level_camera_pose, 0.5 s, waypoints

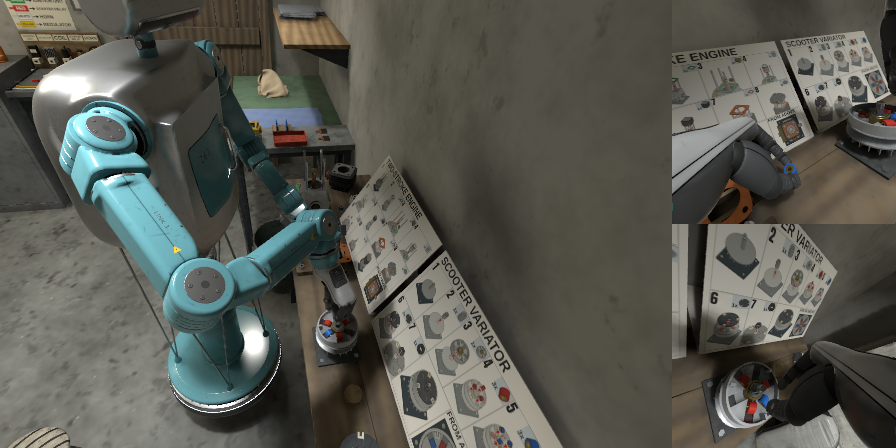R 33 687 472, -15 99 1, 62 10 -78, 9, tips 16 30 124, 15 64 125, 7 43 67. L 17 758 677, 7 85 -53, -100 8 -1, 5, tips 15 -32 125, 16 -61 126, 6 -44 67. Base. Camera 836, 4 66 75, 100 -6 0
R508672368485599501562510422009t500500500i500500500m500500500 L504689419507585447400508499005t500500500i500500500m500500500 B500500500

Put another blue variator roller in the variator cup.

R510661389477591534558541430009m499500506 L507671434528567432404525486000t501489497i501511497m500500497
